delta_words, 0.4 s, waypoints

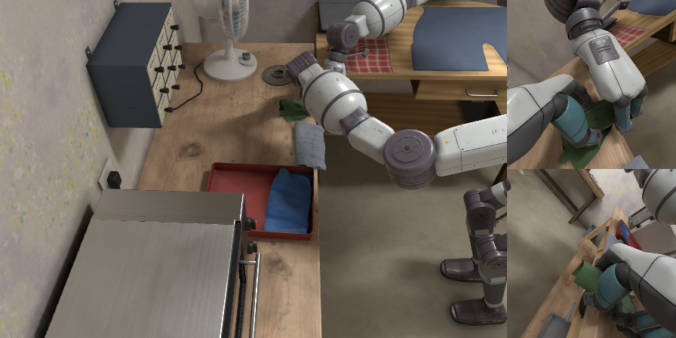R 211 1039 1227, -27 96 4, -9 2 -100, 22, tips 22 34 152, 30 72 153, 6 81 156. L 145 1014 1231, 1 100 -1, -8 -1 -100, 52, tips 21 -20 153, 30 -92 154, 5 -93 154. Base. Camera 1855, -3 74 67, 100 4 0

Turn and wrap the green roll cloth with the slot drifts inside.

R up 2 near 1 tipnear 1 tipright 1 close 15t501512497i500494499m500489497 L right 1 down 3 tipaway 0 close 15t501486498i500508499m500505499 B501500500
